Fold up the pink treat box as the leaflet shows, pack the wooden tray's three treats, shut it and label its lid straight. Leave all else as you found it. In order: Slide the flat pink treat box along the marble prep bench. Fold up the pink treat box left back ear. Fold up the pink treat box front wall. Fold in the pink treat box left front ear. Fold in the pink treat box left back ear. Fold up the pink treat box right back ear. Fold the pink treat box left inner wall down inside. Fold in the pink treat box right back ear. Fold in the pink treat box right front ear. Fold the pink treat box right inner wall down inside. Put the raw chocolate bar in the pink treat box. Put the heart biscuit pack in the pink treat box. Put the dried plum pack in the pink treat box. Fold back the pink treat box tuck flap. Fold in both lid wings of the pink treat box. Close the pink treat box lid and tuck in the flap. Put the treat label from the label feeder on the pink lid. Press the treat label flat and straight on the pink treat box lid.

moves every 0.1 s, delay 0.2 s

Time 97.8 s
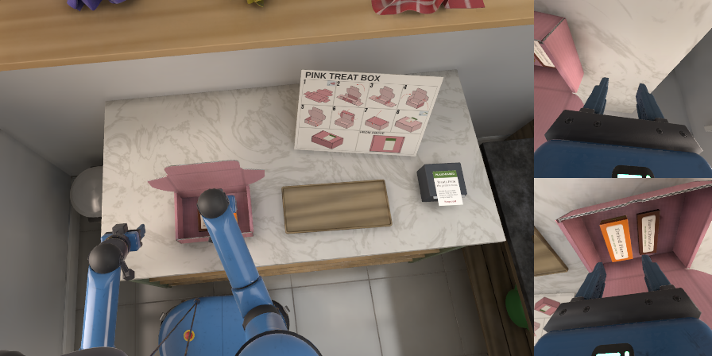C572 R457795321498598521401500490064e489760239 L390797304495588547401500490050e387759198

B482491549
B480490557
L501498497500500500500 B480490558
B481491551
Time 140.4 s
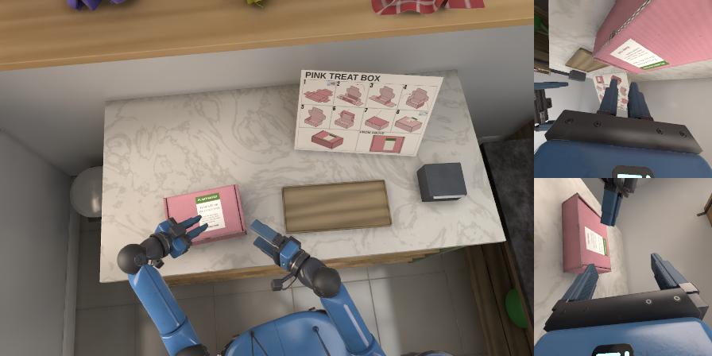C572 R483772298422521559495404527094e569796204 L442783306562559552436500577036e440788215

L470482483500501500540
L482489490499500500530
L495496497
hold
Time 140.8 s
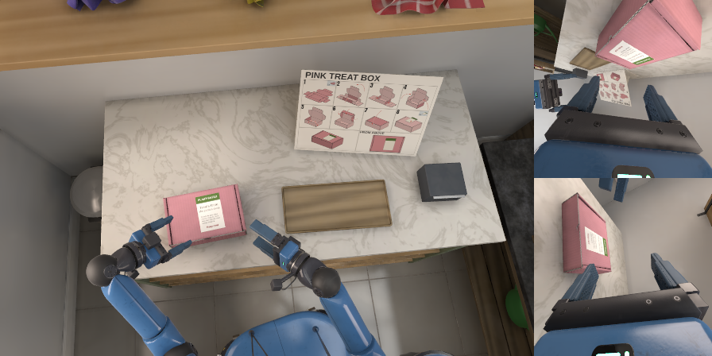C572 R483772298422521559495404527094e569796204 L429776299562559551437500577093e433785216

hold
hold
hold
hold
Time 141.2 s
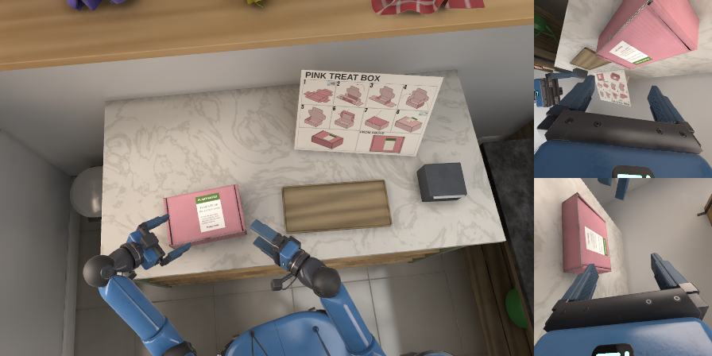C572 R483772298422521559495404527094e569796204 L430776299563559551437500577094e433785216

hold
hold
hold
hold
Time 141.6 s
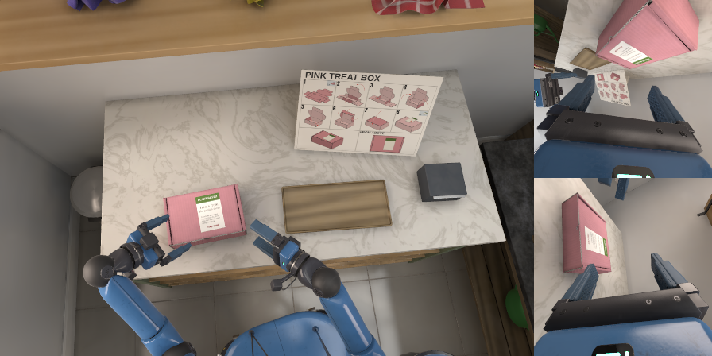C572 R483772298422521559495404527094e569796204 L430776299563559551437500577094e433785216

hold
hold
hold
hold
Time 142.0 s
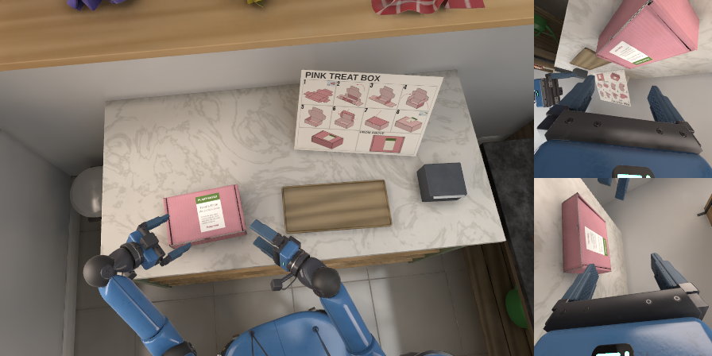C572 R483772298422521559495404527094e569796204 L430776299563559551437500577094e433785216

done
